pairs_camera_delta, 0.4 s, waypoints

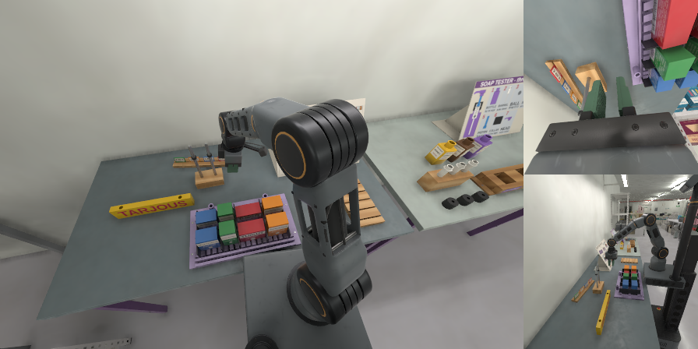R -107 -30 684, -14 62 77, 12 78 -61, 20. Base. Camera 709, 0 -61 -79

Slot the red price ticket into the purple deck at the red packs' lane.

position x=-63 y=-105 z=+111 rotation rx=-0.3 ry=-2.4 rz=+6.8 | base forward=+0 left=+0 turn_left=+0.0
